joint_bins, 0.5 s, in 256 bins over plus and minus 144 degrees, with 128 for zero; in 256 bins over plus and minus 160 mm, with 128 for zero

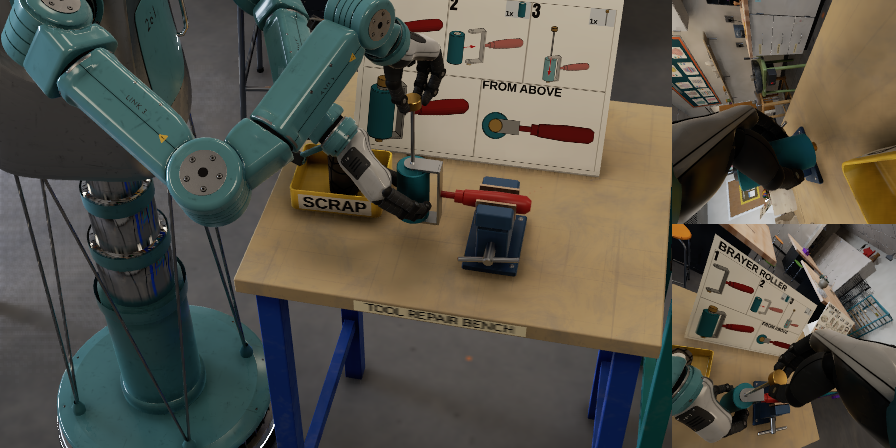R joints 63 41 -46 105 67 -79 6, 509 -158 271, 1 0 -100, 72 69 1, 18, tips 14 30 124, 24 63 125, 7 63 125. L joints 54 -9 -88 67 -6 -54 12, 510 -157 80, 72 24 -65, -31 95 0, 42, tips 15 -18 124, 21 -75 126, 4 -73 126. Torso joints 398. Base. Camera 494 -1429 1245, -6 72 -69, 100 4 -5

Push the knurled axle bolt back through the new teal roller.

128 127 128 122 137 128 111 9 128 128 128 128 128 128 128 128 128 128 128 128 128 128 128 128 72 128 128 128 128 128 128 128 128 128 128 128 128 128
